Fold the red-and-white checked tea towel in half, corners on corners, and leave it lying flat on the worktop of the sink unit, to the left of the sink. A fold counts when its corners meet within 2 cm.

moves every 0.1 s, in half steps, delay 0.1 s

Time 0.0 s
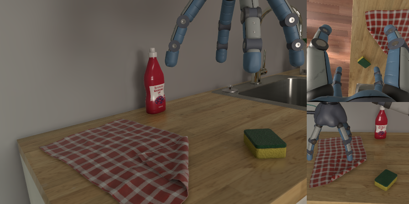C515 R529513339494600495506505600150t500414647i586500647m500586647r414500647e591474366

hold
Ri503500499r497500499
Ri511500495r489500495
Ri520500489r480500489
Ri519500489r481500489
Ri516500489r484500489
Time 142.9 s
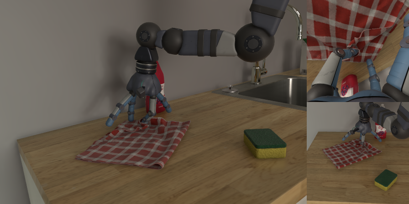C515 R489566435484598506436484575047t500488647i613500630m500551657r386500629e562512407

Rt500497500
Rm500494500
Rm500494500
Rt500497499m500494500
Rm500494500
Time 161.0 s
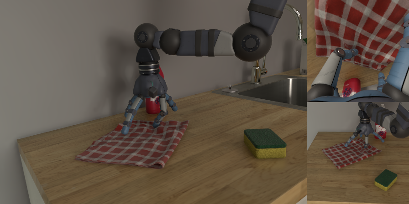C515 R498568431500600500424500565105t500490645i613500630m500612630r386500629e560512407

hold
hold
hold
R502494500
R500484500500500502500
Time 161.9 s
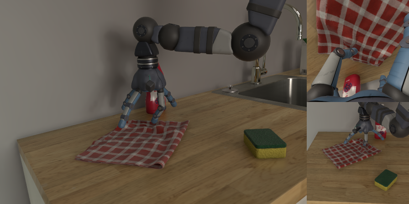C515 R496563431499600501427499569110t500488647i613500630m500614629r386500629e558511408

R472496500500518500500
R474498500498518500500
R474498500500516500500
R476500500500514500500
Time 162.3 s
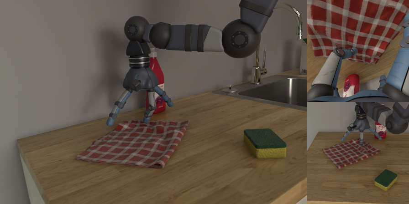C515 R490563431499600501437499578110t500488647i613500630m500614629r386500629e553509409

R484500501
R496500500500504500500
hold
hold
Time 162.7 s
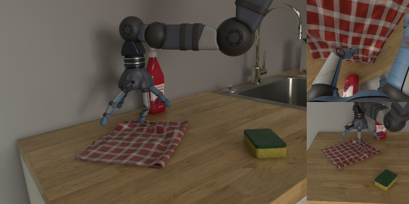C515 R488563431499600501441499580110t500488647i613500630m500614629r386500629e551508409

Rm500494505
Rm500485511
Rm500484511
Rm500483510
Rm500482509
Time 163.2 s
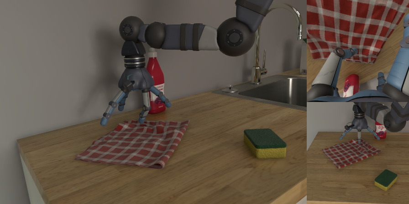C515 R488563431499600501441499580093t500488647i613500630m500598640r386500629e551508409

Rm500482508
Rm500481507
Rm500481505
Rm500483504
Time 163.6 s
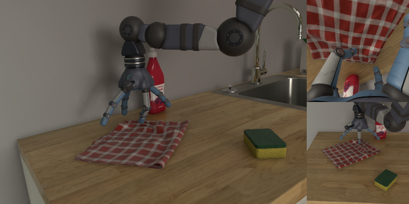C515 R488563431499600501441499580074t500488647i613500630m500578649r386500629e551508409

Rm500487502
Rm500490501
Rm500493500
Rm500502498
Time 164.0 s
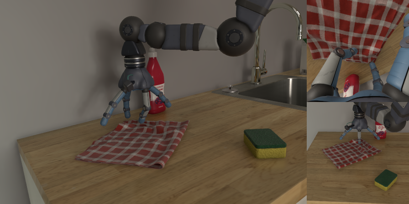C515 R488563431499600501441499580056t500488647i613500630m500560651r386500629e551508409

Rm500493499
Rm500492499
Rm500490499
Rm500492499
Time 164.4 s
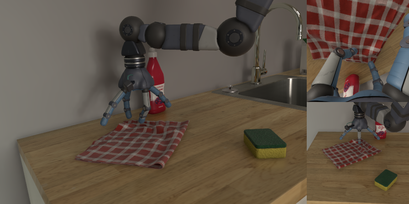C515 R488563431499600501441499580048t500488647i613500630m500552650r386500629e551508409

Rm500493498
Rm500494498
Rm500495498
hold
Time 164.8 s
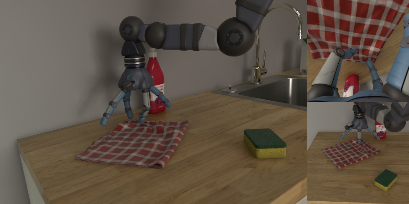C515 R488563431499600501441499580039t500488647i613500630m500543647r386500629e551508409

Rm500498499
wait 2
R500504500
R500510500
R502514500
R502514500
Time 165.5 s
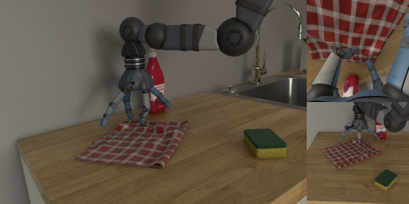C515 R488564431499600500441499580039t500488647i613500630m500543647r386500629e552509409

R502512500
R502512500
R502512498
R500512500
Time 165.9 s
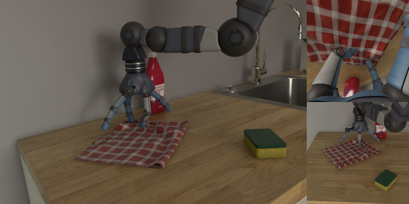C515 R488567431499600500441499580039t500488647i613500630m500543647r386500629e552509409

hold
R500504500
hold
hold
R502504500500500502500
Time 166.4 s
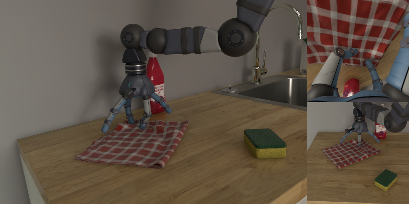C515 R488568431499600501441499580038t500489646i613500630m500543646r386500629e552509409

R502506500500500506500
hold
hold
hold
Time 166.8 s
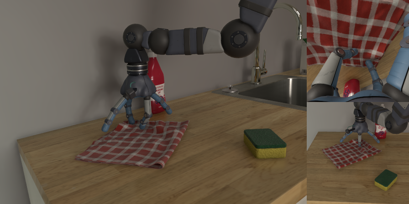C515 R488568431496600501441497580037t500490646i613500630m500543646r386500629e554509409

Rm500516500
hold
hold
hold
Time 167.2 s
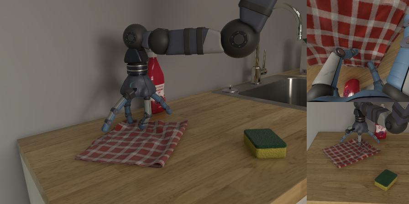C515 R488568431496600501441497580050t500490646i613500630m500556647r386500629e554510409

hold
hold
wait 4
R500506500502500498500
hold
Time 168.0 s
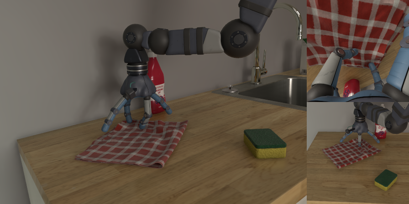C515 R488568431497600501441497580052t500490645i613500630m500558646r386500629e553509409

hold
hold
Rm500511500
hold
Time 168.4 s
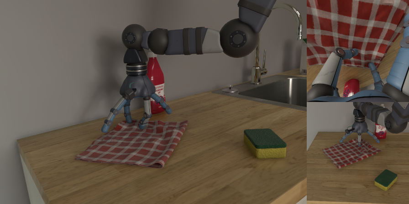C515 R488568431497600501441497580054t500490645i613500630m500560647r386500629e553509409

Rm500510500
Rm500508500
hold
hold
hold
